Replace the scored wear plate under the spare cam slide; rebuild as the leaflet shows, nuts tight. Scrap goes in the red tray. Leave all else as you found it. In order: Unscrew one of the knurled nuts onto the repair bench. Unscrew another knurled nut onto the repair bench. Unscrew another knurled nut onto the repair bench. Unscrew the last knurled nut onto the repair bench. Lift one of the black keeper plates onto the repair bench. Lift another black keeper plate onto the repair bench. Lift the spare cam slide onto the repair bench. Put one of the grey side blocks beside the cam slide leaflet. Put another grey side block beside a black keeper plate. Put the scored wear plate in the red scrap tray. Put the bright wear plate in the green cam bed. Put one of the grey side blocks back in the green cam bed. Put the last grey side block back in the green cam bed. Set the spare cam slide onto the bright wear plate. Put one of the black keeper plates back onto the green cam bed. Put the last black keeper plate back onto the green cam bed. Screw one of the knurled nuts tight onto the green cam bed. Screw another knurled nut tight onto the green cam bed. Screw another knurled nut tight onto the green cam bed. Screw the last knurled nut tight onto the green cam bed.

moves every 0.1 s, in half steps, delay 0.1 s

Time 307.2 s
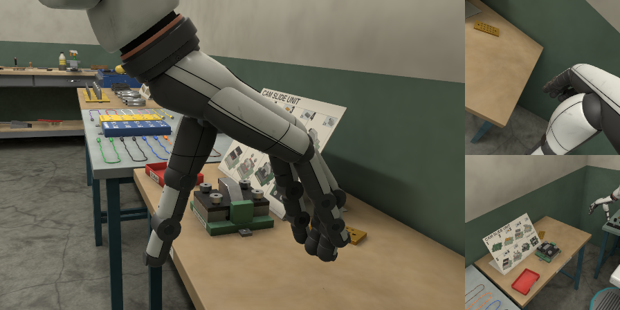C515 R503548341500600499595500531136t521485675i530648677m506649678r482650673l460647646e374464348

hold
B502504500
B506516500
B510530500
B514542500
B518550500
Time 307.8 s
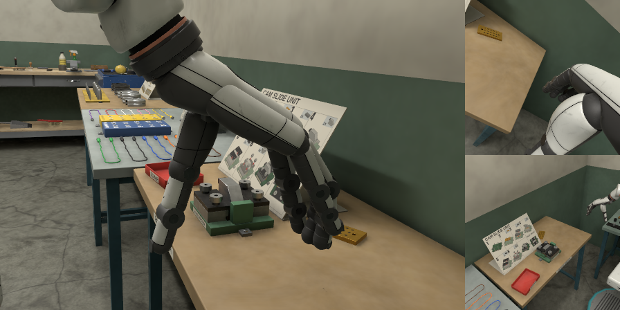C515 R503548353500600500595500531136t521484675i530648677m506649678r482650673l460647646e374464360

B519551500
B517549500
B514541500
B510528500
B505513500
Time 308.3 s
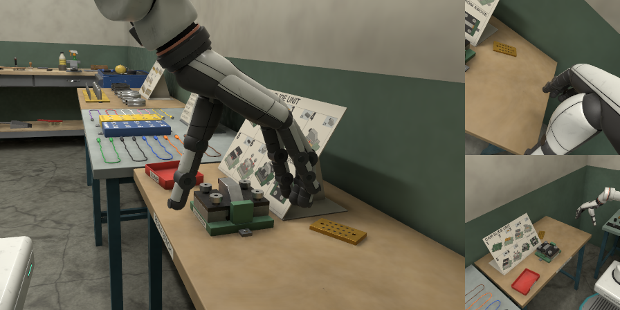C515 R503548379500600499595500532136t521484675i530648677m506649678r482650673l460647646e374464385

hold
hold
hold
hold
hold
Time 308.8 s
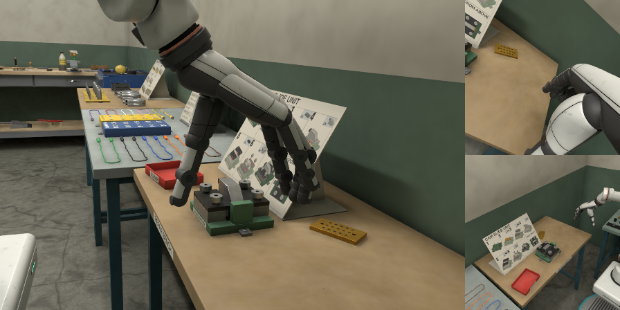C515 R503548379500600499595500532136t521484675i530648677m506649678r482650673l460647646e374464386

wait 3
Ri501500500m501500500r500478502l501493503
Ri503500500m502500500r500439488l503462509
Ri503500500m503500500r503414448l509420487
Rr503437427l509420448
Rr502476445l505456436
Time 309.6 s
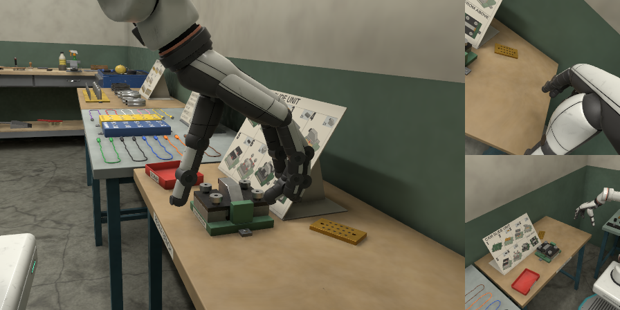C515 R503548379500600499595500531136t521484675i533648677m508649678r484566637l467578644e374464386

Rr501497478l501492459
R500500500l501501487
Rt500501500i501496501m500498500r501501494l501502494
R498500510500506500500t500507501i501490501m500493500
R494502522500512500500t500512501i500486501m500488500r500501496
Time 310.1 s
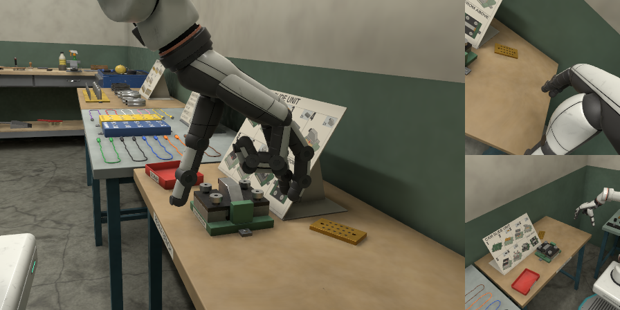C515 R503548379500600499595500532136t522485675i533647677m509649678r486556598l470554588e374464386

R493502529500514500500t500515501i500489500m500488500
R494504531500516500500t500513500i500489500m500488500
R492504536500520500500t500512500i500490500m500488500
R492504541500522500500t500513500i500489500m500488500
R491504543500520500500t500513500i500490500m500488500
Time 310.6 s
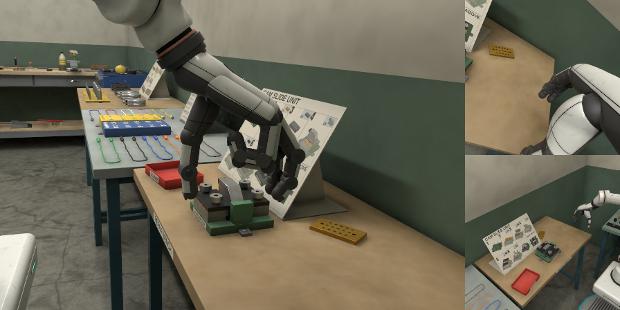C515 R502549388500600499599500515098t522507677i534625678m509627678r486557594l470556585e368465384

R493504543500522500500t500511500i500489500m500488500
R492504541500522500500t500510500i500489500m500488500
R493506543500522500500t500509500i500488500m500488500
R493506543500522500500t500509500i500488500m500488500
R493506543500522500500t500509500i500487500m500488500
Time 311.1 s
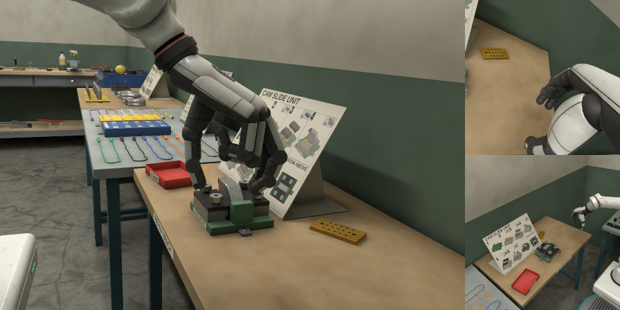C515 R499550400500600499600500494061t522525677i534606678m509607678r486557594l470556585e367465379

R492504541500522500500t500509500i500492500m500488500
R492504541500522500500t500510500i500493500m500495500
R493504543501522502500t500509500m500495500
R493504543501522502500t500503499i500495499m500497499r500500499l500500499
R493506543500522500500t499500500i500499500m500499500r500501500
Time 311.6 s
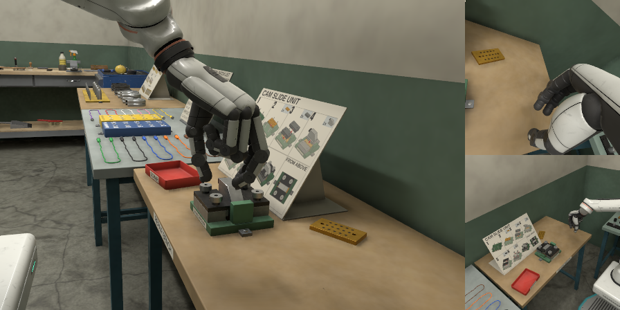C515 R497552412500600499596500473033t522539677i534593678m509594678r486557594l470556585e372464376

R493506543500520500500t500502500i500499500m500499500
R493506543501520502500t501512498i499495499m500495499r500501497l501500498
R494506540501522502500t500502500i500501500m500499500r500499500l501500501
R492504541501522502500r500499501
R492504541501520502500
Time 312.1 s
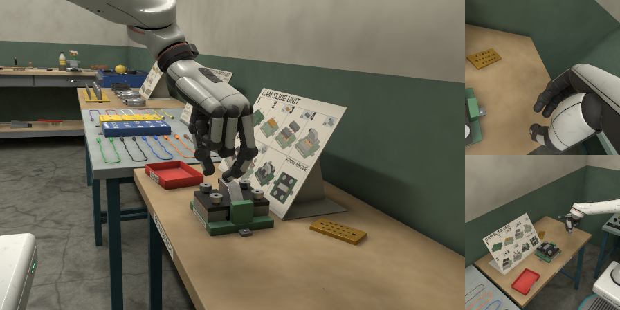C515 R496553422501600499589499455023t522546675i533589678m509590677r486557592l470556583e379463378

R492506541500520500500i500501500m500501500
R493506543500522500500
R493506543501522502500
R492506541501520502500
R492506541501522502500
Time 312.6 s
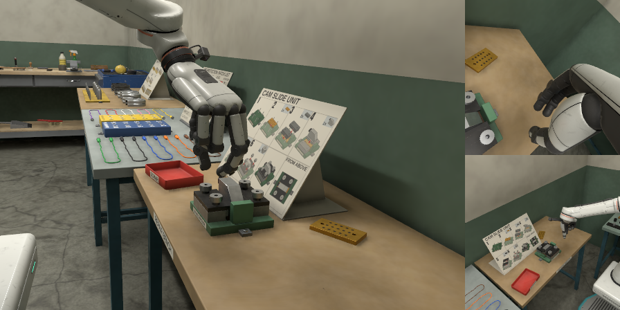C515 R493555435501600499576499435030t521541676i533593678m509592678r486557594l470556585e391463387

R492504541501522502500
R494504540501520502500
R492504541501522502500
R493506543501522502500
R492506541500520500500
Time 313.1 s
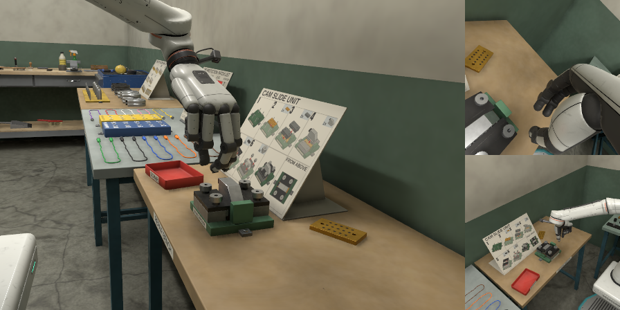C515 R491556446500600500562499422030t521541676i533593678m509592678r486557594l470556585e398465396

R492504541500520500500
R492504541501522502500
R494504540501522502500
R494504540503522501500
R491504539503520501500
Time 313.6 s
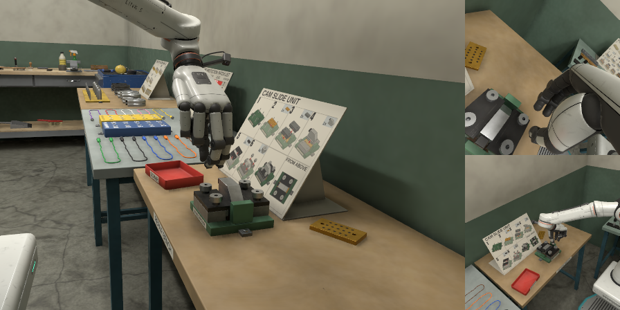C515 R489558458500600499545499411030t521541676i533593678m509592678r486557594l470556585e406469408

R492506536501520502500
R494504536500520500500
R493504534500518500500
R494506527503514501500
R496508515503508501500
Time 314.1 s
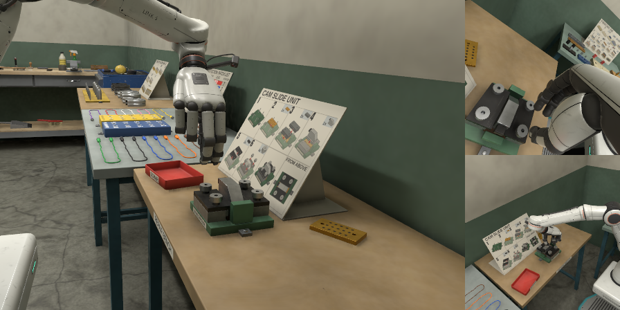C515 R487559469500600499526499404030t521541676i533593678m509592678r486557594l470556585e412475419

R498510505502504499500
R499512503500502500500
R498508501
hold
hold
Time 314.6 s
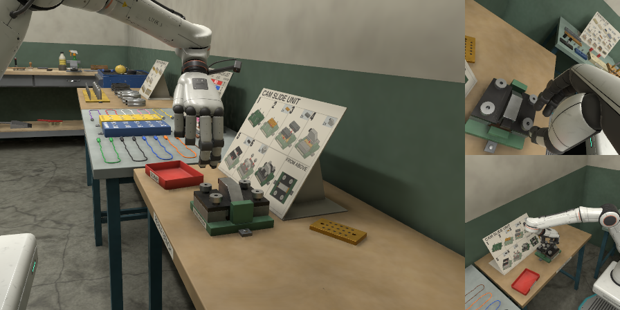C515 R487562472500600499522499402030t521541676i533593678m509592678r486557594l470556585e414477422

hold
hold
R498498496
R498498495
hold
hold
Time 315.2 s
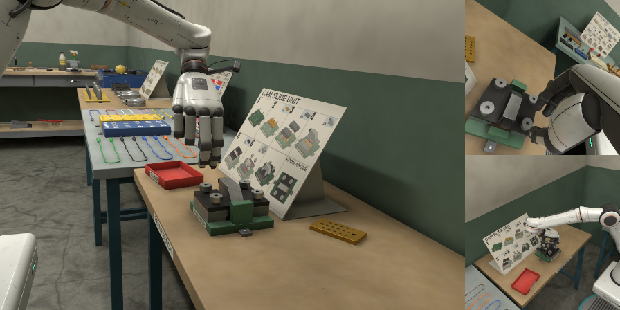C515 R487562471500600499522500402030t521541676i533593678m509592678r486557594l470556585e414476421

hold
R501518493502502499500
R502538490
R500548491502502499500
R499546494
R500542496
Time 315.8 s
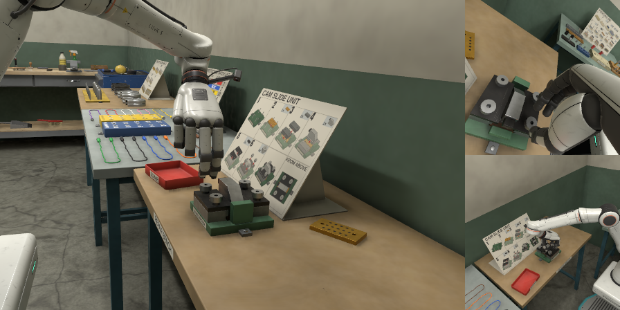C515 R487569470500600500521500402030t521541676i533593678m509592678r486557594l470556585e415477422

R498534496
R498518496
hold
R499498498
hold
R493498499t500502500i500498500m500498500
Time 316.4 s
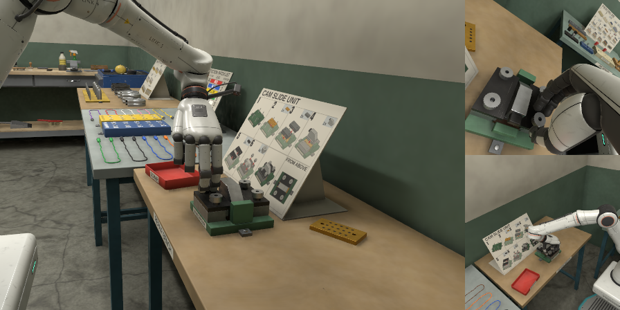C515 R487577470501600501521500402030t521541676i533593678m509592678r486557594l470556585e416478423

R463500510t500503500m500499500r500500499l500500499
R441500520t500501500i500498500m500499500r499500500
R470500516t500502500i499495499r500500499
R517500508t500499500r500501500
R549498507i499488497
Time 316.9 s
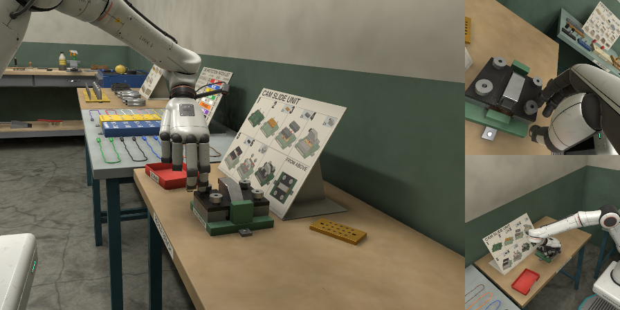C515 R481577472501600500520500402031t522543676i534600680m509591678r486557593l470556584e414478424

R558498507t500499500i500486497r500500501
R545498478i499485497
R528498450i499489498m501493499
R499498457i500500501
R471496480i500505501m500499500
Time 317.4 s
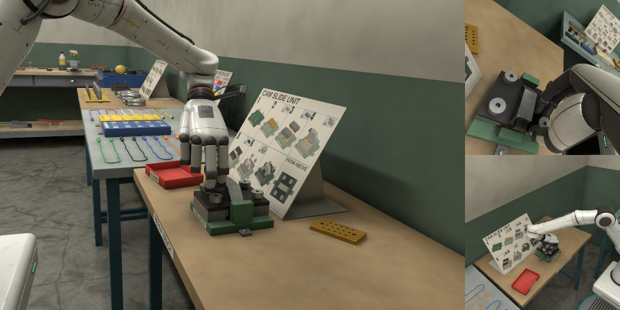C515 R491577467500600501521501402027t523539677i533584677m509589677r486557594l470556584e417478422

R453498483t496506499
R450500481t493509498
R452500515t493513497l500500501
R463498556t497511498
R496498550t501501500
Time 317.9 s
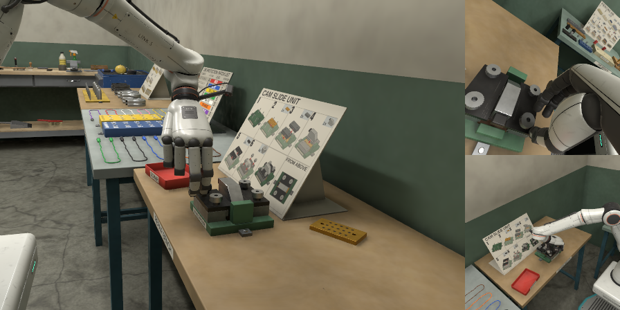C515 R480577469501600501521501402024t519545676i533590678m509590678r486557594l470556585e412476422

R531500517t502498501
R557498505t502497501
R564498507i501491499
R546500480i501488498
R529500452i500492498
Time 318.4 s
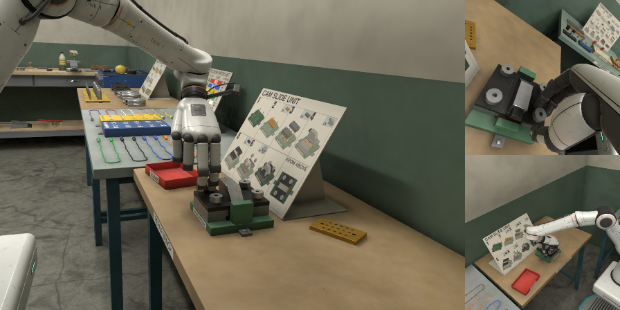C515 R489577472500600500520500402029t521543677i533591678m508597679r486557594l470556585e418480425

R499498457i500499500m501495499
R469496479i500502501m500499500
R453498483i500503501m500501500
R450498481t493508498
R452500515t493512497
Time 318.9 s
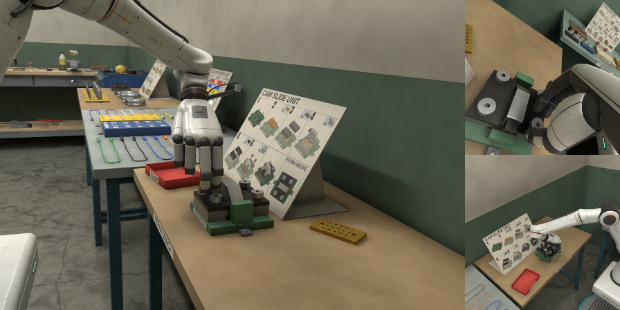C515 R485577466501600501521501402035t524534678i534590678m509590678r486557594l470556585e413475419

R463498556t497511497
R495498548t500502500
R531500515t502498501
R555498506i500494498
R562498508i501490497
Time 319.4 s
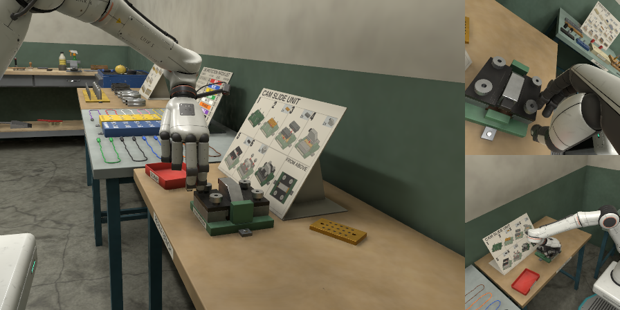C515 R483577472501600500519500402030t520544676i533600680m509590678r486557594l470556585e416479425

R545500478i500487497
R530500450i499491498
R499498457i500500501m500495499
R470496481i500503501m500499500
R453498483
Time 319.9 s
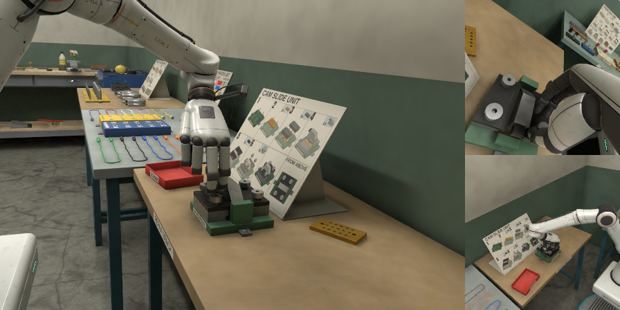C515 R491577467500600501521501402029t525538678i534587677m509590678r486557594l470556585e417478422

R448498481t493508498i500502500
R452498515t493513497
R463498556t497512497
R496500550t500501500
R531500517t502497501
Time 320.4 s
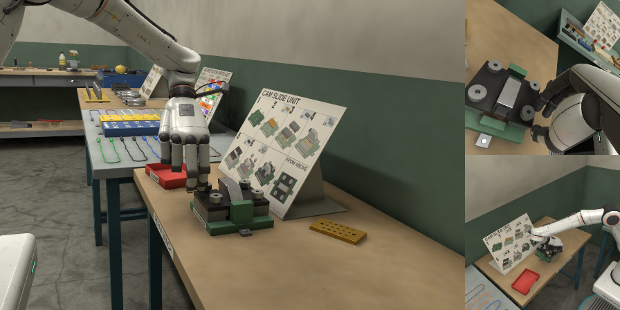C515 R480577471501600501521501402024t519546675i534592678m509590678r486557594l470556585e412476422

R555498506i500494499
R560500506
R543500479i500488498
R531500451i499491498
R499498457i500499500m500495498
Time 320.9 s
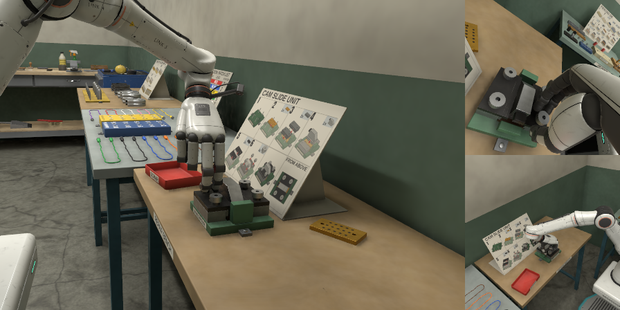C515 R490577471500600500520500402028t521543676i534590678m509594679r486557594l470556585e418480425

R471496478i500502501m500499500
R453498483t496505499i500503501
R448498481t493508498m500501500
R452498515t493513498
R463498556t497511498
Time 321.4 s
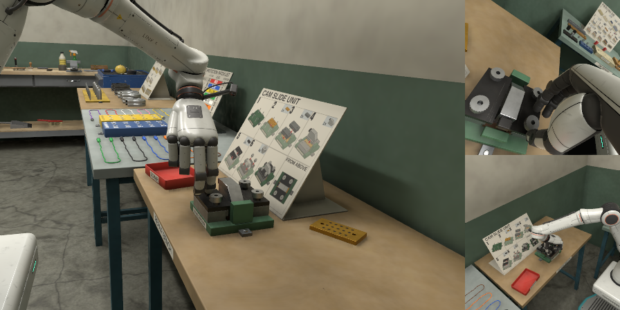C515 R484577465501600501521501402032t521536677i534590678m509590678r486557594l470556585e413475419

R495500548t500501500
R531500515t502498500
R557498505t502497501
R564498507i501491498
R545500478i500487497
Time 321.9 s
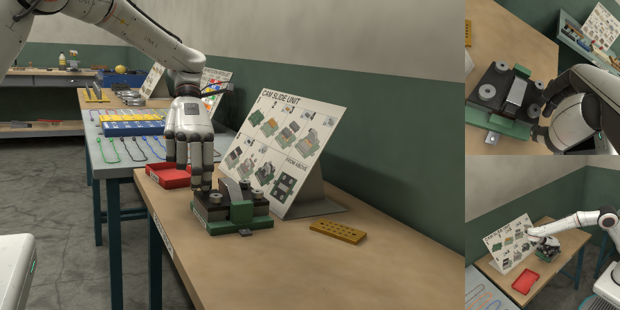C515 R486577473500600500519500402031t521543677i534598680m508594678r486557594l470556585e417480426

R530498450i500491498m501494499
R499498457i500499500m500495499
R470496481i500503501m500499500
R453498483t497506498
R450498481t494508497
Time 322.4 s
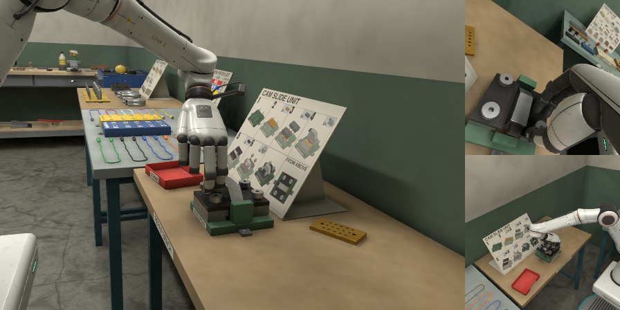C515 R488577467501600501521501402033t526535678i534589678m509590678r486557594l470556585e414476420

R452498515t494513497
R463498556t497511498
R497500547t500502500
R532500514t502498501
R557498505t502497501
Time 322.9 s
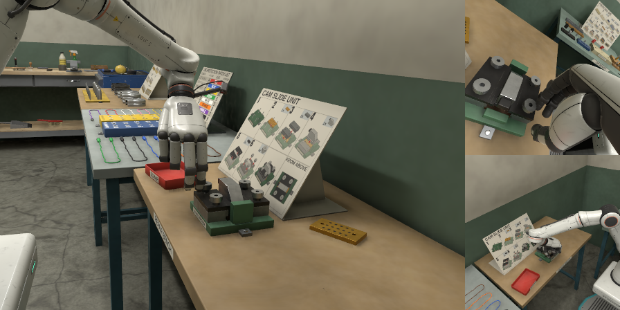C515 R480577472501600500519500402026t520546676i533596679m509590678r486557594l470556585e414478424

R559498509t501497501i501490498
R525500493i499487497
R498500477t500499500i499491498
R490500478m500492498
Rm500496499
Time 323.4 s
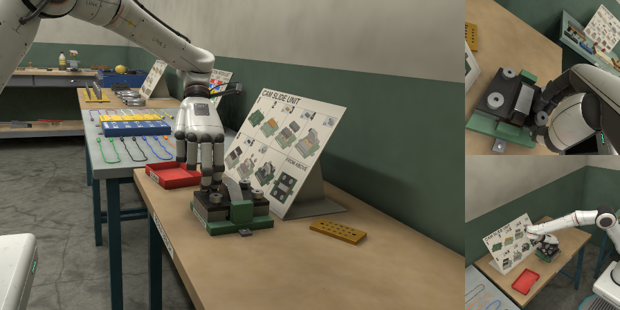C515 R487577470500600500521500402025t521543677i534587677m509591678r486557594l470556585e416478423

Ri500500499m500499500
Ri500501500m500501500
R496498500i500502500
R478496514i500502501m500501500
R466496528i500503501
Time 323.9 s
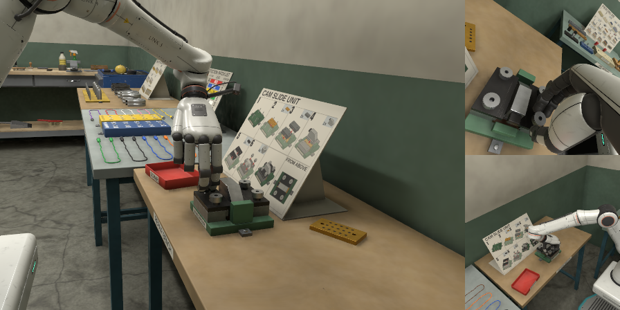C515 R487576470501600501521501402025t521543677i534589677m509590678r486557594l470556585e416478423

R480498520
R504500505i497490498
R518502501i497488498
R523500498i497486497
R527500473502498499500i497485497m501499500
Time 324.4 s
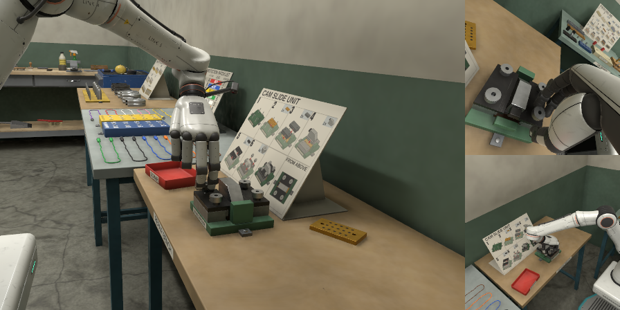C515 R486576473500600500520500402032t521542676i535598680m508593678r486557594l470556585e416479425

R526500449i497486497
R506498458i499496499m501497500
R486498482i501504501m500499500
R476500486t500511498i502506501
R474500485t497513498i501505501
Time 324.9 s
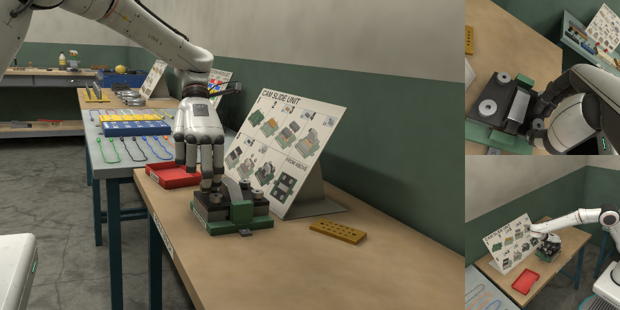C515 R487576467501600501521501402035t524533678i533588677m509590678r486557594l470556585e415476420

R471500519t497515498
R475498557t498516497
R492498547t500508498
R513500514t501498500i500493499
R525502502t501494501i500489498
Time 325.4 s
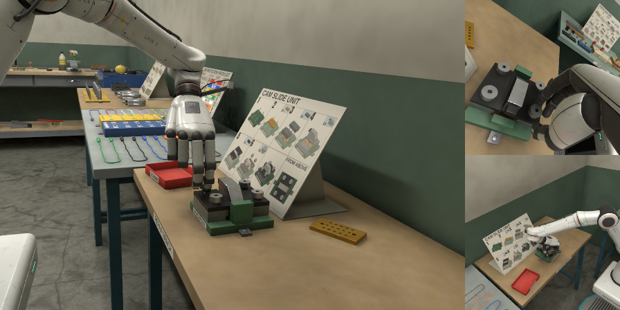C515 R485576473501600500520500402026t521548675i535601680m509590678r486557594l470556585e415479424

R525500502i499487498
R514500492i498487497
R503500477i498488497
R497498479m501494498
Ri499495499m500497499
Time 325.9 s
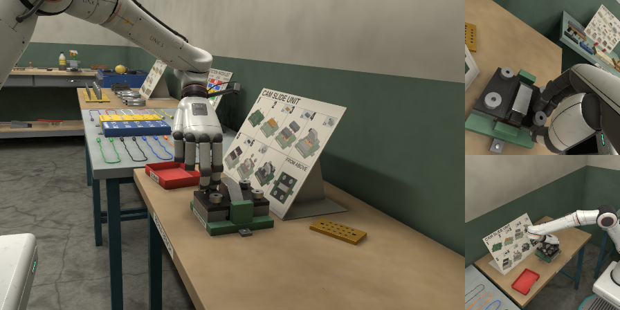C515 R487576470501600500521500402025t521543676i534587677m509591678r486557594l470556585e416478423

Rm499500500
Ri499499500m500501501
R497498497500506500500
R497498497500530500500i499500500
R498498496500556500500i500501500
R499498498501568502500i500501500
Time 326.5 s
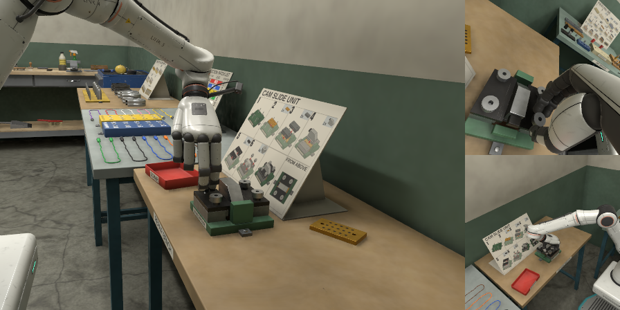C515 R487576470501600500506500400025t521543676i533587677m509590678r486557594l470556585e420481425

R499500498501572502500i500501500
R499500498503572501500i500501500
R499498498503566501500i500501500
R498498496501540502500i500501500
R498498496501514502500
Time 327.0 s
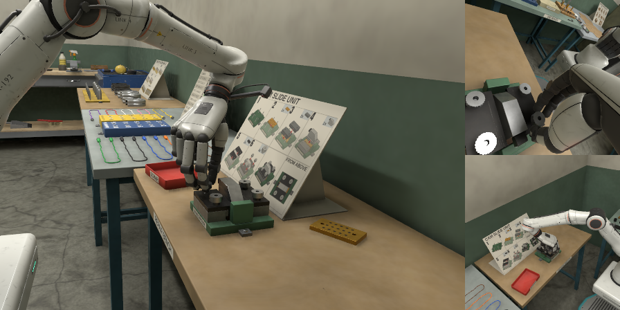C515 R487576470502600500446501416026t521543676i533590678m509590678r486557594l470556585e430489428

hold
hold
Rt500502500i500499500m500496499
Rt500504500i500497500m500494499
Rt500504500
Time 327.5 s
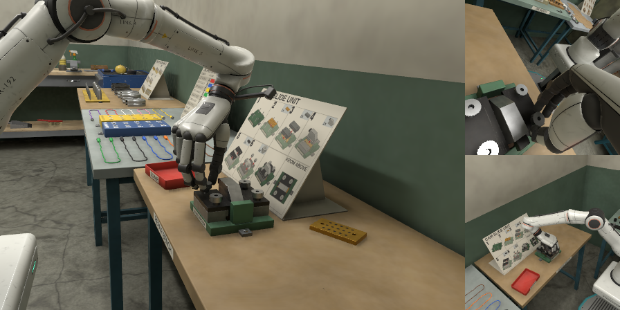C515 R487576470501600501444501417024t521544676i533589678m509588678r486557594l470556585e430489428

R499498498t500501500i501500500m500495500
Rt500506498i500498499m499498499r500500498l501500499
Rt501513496i499494498m499495497r500500496l501500496
R499500498500492500500t501516495i499493498m499493496r500500496
R498498496500456500500t501512497i499494499m500495498r500500496l501501496
R498498496501418497500m500494498r500500496l501501496
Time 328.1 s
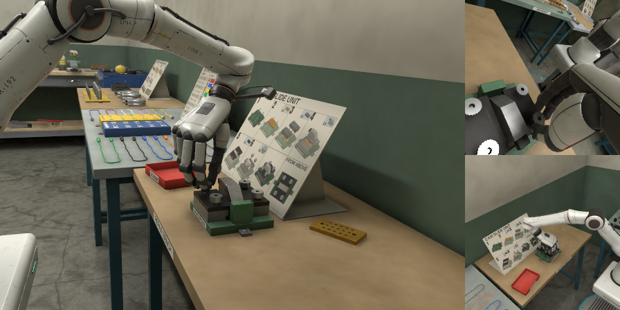C515 R487576470501600501449501414018t521547676i534588677m508585677r486557590l470556581e428487428

R498498496501400497500t501513497i499493498r500500496
R500498496499398498500t501515496m500493498r500501496l500501497
R500498496498398496500t501517495i498492497m500493497r500501496l500501497
R500498496498398496500r499501496l500501497
R501498497499400498500r499501496l500501497
